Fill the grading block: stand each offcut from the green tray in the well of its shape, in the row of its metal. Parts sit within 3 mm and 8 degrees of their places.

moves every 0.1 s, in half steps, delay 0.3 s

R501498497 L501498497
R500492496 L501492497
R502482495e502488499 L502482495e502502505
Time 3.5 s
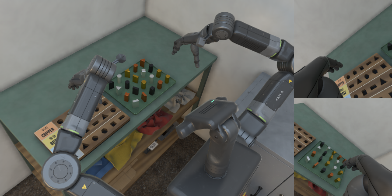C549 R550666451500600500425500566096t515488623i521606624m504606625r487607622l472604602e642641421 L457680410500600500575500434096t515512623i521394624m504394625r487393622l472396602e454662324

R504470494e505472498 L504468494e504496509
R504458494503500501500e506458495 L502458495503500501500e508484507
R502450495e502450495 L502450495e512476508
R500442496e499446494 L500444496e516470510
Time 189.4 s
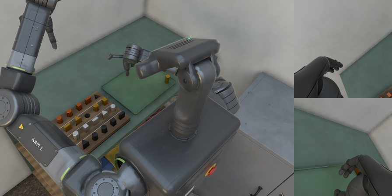C549 R491724494500600500494500600034t515522624i523571626m506572625r490540566l478540559e568686449 L421634430500600500569500428096t515512623i521394624m504394625r487393622l472396602e423633351

R545500570502538499500
R544506568502538499500
R541510561502538499500
R534516551502536499500
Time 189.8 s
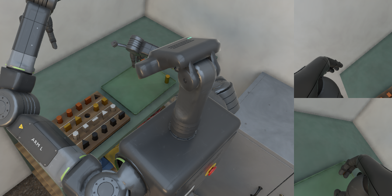C549 R500724510500600500523500597034t515522624i523571626m506572625r490540566l478540559e565683450 L421634430500600500569500428096t515512623i521394624m504394625r487393622l472396602e423633351

R522516534502530499500
R513514518502522499500
R504506505
hold
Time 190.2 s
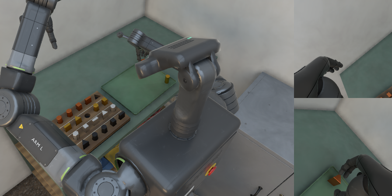C549 R507727522500600500545500589034t515522624i523571626m506572625r490540566l478540559e559681451 L421634430500600500569500428096t515512623i521394624m504394625r487393622l472396602e423633351

R500496496500500500500
hold
R501500497t500502500i500496500m500498500
R498512496t500508500i500491500m500492500
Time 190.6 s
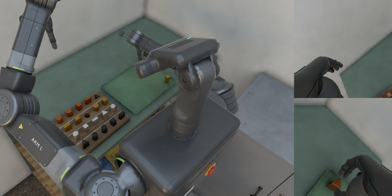C549 R509729525500600500554500584034t515522624i523571626m506572625r490540566l478540559e555681450 L421634430500600500569500428096t515512623i521394624m504394625r487393622l472396602e423633351

R500526496t500511500i500489500m500488500
R500526496t500509500i500494500m500493500
R503518497t500503500i500496500m500495500
R501510497t500502499i500496499m500498499
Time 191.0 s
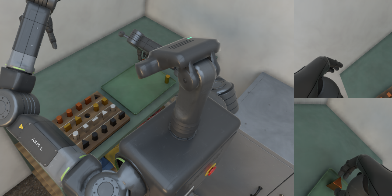C549 R509732525500600500554500584020t515529624i524563626m506564625r490540566l478540559e555682450 L421634430500600500569500428096t515512623i521394624m504394625r487393622l472396602e423633351

Rt501511496i499491497m500494497r500501498l501500499
Rt502520493i498488496m500491496r500500497l501500497
Rt502519493r500500497
Rt501516495i498490497r500500497l501500498
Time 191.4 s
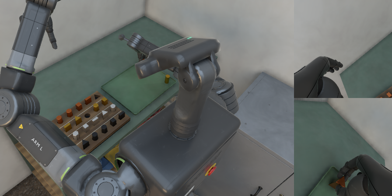C549 R509735525500600500554500584013t515533624i524560626m506560625r490540565l478540559e554683449 L421634430500600500569500428096t515512623i521394624m504394625r487393622l472396602e423633351

Rt501511497i498492498m499494498r500500497l501500498
R498492496t501510497r500500497l500500498
R498486496t501509497i498493497m500495498r500500497l500500498
R501472497t501508498i498494498m500497499r500501497l500500498
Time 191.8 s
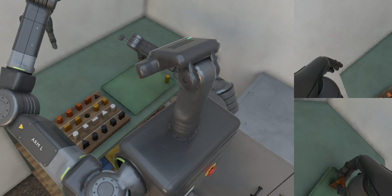C549 R509735525500600500554500584011t515534624i525559626m507560625r490540562l479540556e554683449 L421634430500600500569500428096t515512623i521394624m504394625r487393622l472396602e423633351

R501454497501498502500t501507498i499495498l500501498
R496434491500488500500t501507498r500501498l500501498
R488420483500478500500m500498499e528478514
R470430463500470500500m500497499r499501499l500501499e528486509
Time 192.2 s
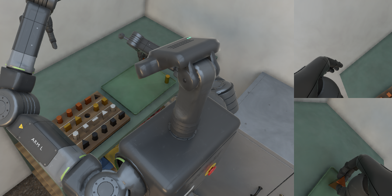C549 R509731525500600500553500585011t515533624i524559626m506559625r490541558l479540553e556682450 L421634430500600500569500428096t515512623i521394624m504394625r487393622l472396602e423633351

R456454445500466500500t501509497i498494498l500501499e521498502
R443478433500464500500t501510497m500496498r500501499e512508497
R442490430500464500500r500502499
R442498430500462500500t501511497i498492498m500494498
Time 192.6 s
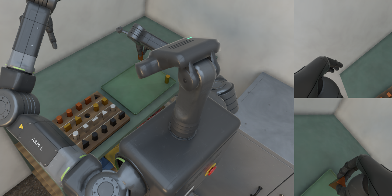C549 R505719520500600500538500592011t515533624i524559625m506560625r490541557l478541552e561679452 L421634430500600500569500428096t515512623i521394624m504394625r487393622l472396602e422633351

R442496430500462500500i498492497
R442496430498464501500t501512497i498491497
R439496429498464501500t501511497i499492497m501495498
R439496429500462500500t501510497i499493498m501496498
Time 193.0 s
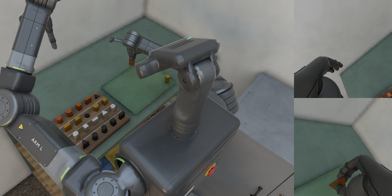C549 R492717505500600501512499599011t515534624i524559626m505559625r490543556l478542551e563681451 L421634430500600500569500428096t515512623i521394624m504394625r487393622l472396602e423633351

R442496430500462500500t501509497i499494498m500497498e486504498
R442496430500462500500t501507498i498495498m500497499e483502497
R442496430500464500500t501506498m500497499e478504495
R440496431498464501500e475506494
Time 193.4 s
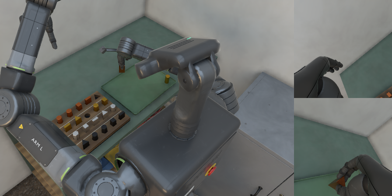C549 R480717491500600500485500599011t515533624i524559626m506559625r490543556l478542551e561684449 L421634430500600500569500428096t515512623i521394624m504394625r487393622l472396602e423633351

R440498431498464501500t501507498e473506495
R440496431501462502500t501509497i499494498
R443498432500462500500t501511497m500496498
R450502437500464500500i499493498
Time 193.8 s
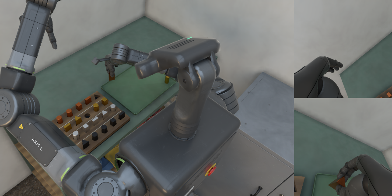C549 R468717476500600500458501591011t515533624i524559625m506559625r490543556l478542551e556685448 L421634430500600500569500428096t515512623i521394624m504394625r487393622l472396602e423633351

R456506447500464500500i498493498
R470508463500472500500
R483504477501480502500t501509497
R494502487501490502500t501509498
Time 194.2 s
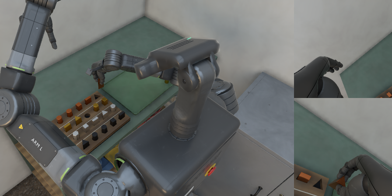C549 R455718461501600500433500574011t515533624i524559626m506559625r490543556l478542551e549687446 L421634430500600500569500428096t515512623i521394624m504394625r487393622l472396602e423633351

Rt501508498
Ri498494498
R500496500498500501500t501508498m500497499
Rt501507498
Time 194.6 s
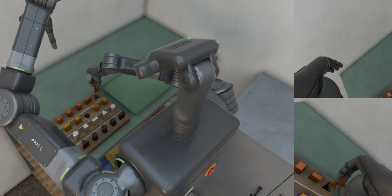C549 R453720458500600500426500568011t515533624i524559626m506559625r490543556l478542551e549687446 L421634430500600500569500428096t515512623i521394624m504394625r487393622l472396602e423633351

R502496499500500500500i499495498
R501500497
R499516498502496499500t501506498m500498499r500500501
R500534500500494500500t501507498l500500501
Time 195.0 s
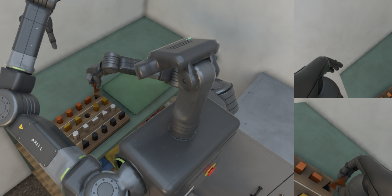C549 R452720458500600499426500567011t515533624i524559626m506559625r490543556l478542551e549687446 L421634430500600500569500428096t515512623i521394624m504394625r487393622l472396602e423633351

R500540500500496500500
R502536499t501510497i499493498m501496498
R501528497t501511497r500500499l501500499
R501522497e501504497
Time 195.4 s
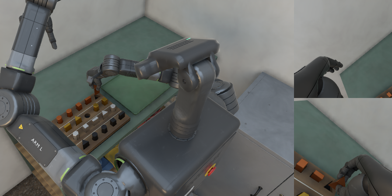C549 R452726459500600500424500565011t515533624i524559625m506559625r490543557l478542552e550689445 L421634430500600500569500428096t515512623i521394624m504394625r487393622l472396602e423633351

R500520496t501510497i498493498e501502497
R499516498
R499510498t501508498
R501504497i498494498m500496499
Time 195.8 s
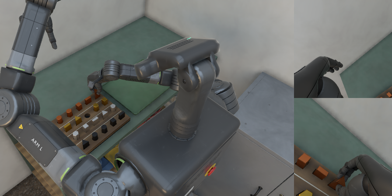C549 R452732459500600500424500565011t515533624i525559626m507559625r490543556l478542551e550691444 L421634430500600500569500428096t515512623i521394624m504394625r487393622l472396602e423633351

Rt501507498
Rm500497499
Rt501506498
Ri499495498m500498499r500500501l500500501
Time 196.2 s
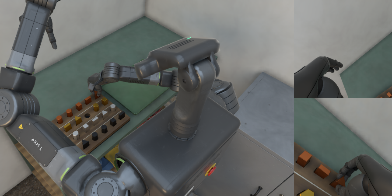C549 R452734458500600500424500565011t516533624i524559626m507559625r490543556l479542551e550691443 L421634430500600500569500428096t515512623i521394624m504394625r487393622l472396602e423633351

Rt500504499i499496499
R499498498t500502500i500499500m500499500r499500500
Rt500499500i500501500m500501500r500500499l500500499
Rt500499500i500501500m500502500
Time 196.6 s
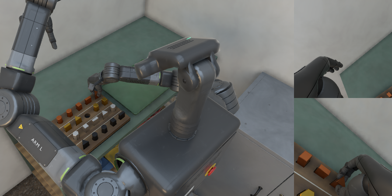C549 R452734458500600500424500565012t516532624i524559626m506559625r490543557l478542551e550692443 L421634430500600500569500428096t515512623i521394624m504394625r487393622l472396602e423633351

R501496497t500498500i499502500m500502500
Rt500498500i499502500m500503500
R501496497t500495500i500507500m500507500r500499502l501500501
R501494497t500490500i500514499m500513499r500497503l501497503
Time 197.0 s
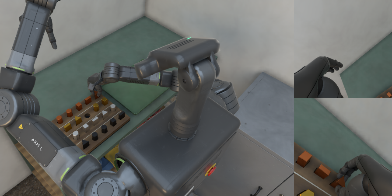C549 R452734459500600500424500565015t515531624i525560626m506561625r490543556l478542551e550692443 L421634430500600500569500428096t515512623i521394624m504394625r487393622l472396602e423633351

R502490499i500513499m500512500r500498506l500499504
R502478499i500507499m500506500r500499504l500499503
R504466500500502500500i500501500r500500503l500500505
R523456507500512500500i500499500m500499500r500500502
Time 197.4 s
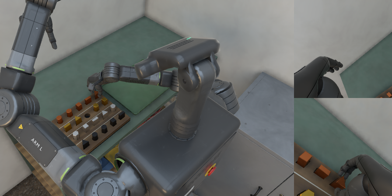C549 R452733458500600500424500565033t515523624i524571626m506571625r490541558l479540553e550691443 L421634430500600500569500428096t515512623i521394624m504394625r487393622l472396602e423633351

R547458516500522500500r500500502l501499504
R571470525500532500500r500500502l500500502
R586488529500538500500r500500502l500500501
R589496532500540500500r500500502e558498507
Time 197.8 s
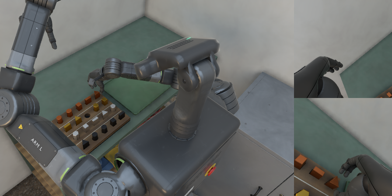C549 R457725461500600500430500571039t515520624i524574625m506574625r490540563l478539558e553689445 L421634430500600500569500428096t515512623i521394624m504394625r487393622l472396602e423633351

R592498533499540498500
R590496534499540498500
R592498533499540498500
R592498533502540499500
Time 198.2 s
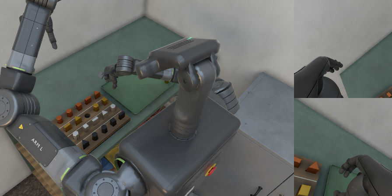C549 R475724468499600500453500588039t515520624i524574625m506574625r490540566l478539559e566689447 L421634430500600500569500428096t515512623i521394624m504394625r487393622l472396602e423633351

R589498532502540499500
R588498530499540498500e550486499
R589498532499538498500e550482499
R589498532500540500500e551482497
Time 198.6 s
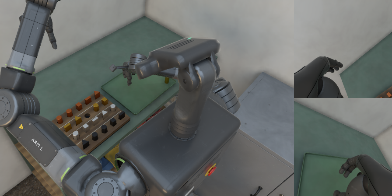C549 R493724475499600500477499597039t515520624i524574625m506574625r490540566l478539559e576689446 L421634430500600500569500428096t515512623i521394624m504394625r487393622l472396602e423633351

R589498532500540500500
R590496534499540498500
R590498534499540498500
R589502532502538499500
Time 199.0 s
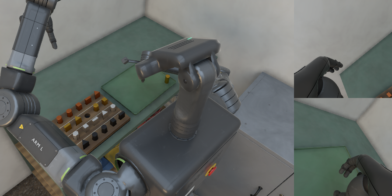C549 R514724483499600500510500599039t515520624i524574625m506574625r490540566l478539559e590684446 L421634430500600500569500428096t515512623i521394624m504394625r487393622l472396602e423633351

R588506530502536499500
R578512526499534498500
R560516521499530498500
R539518513500522500500
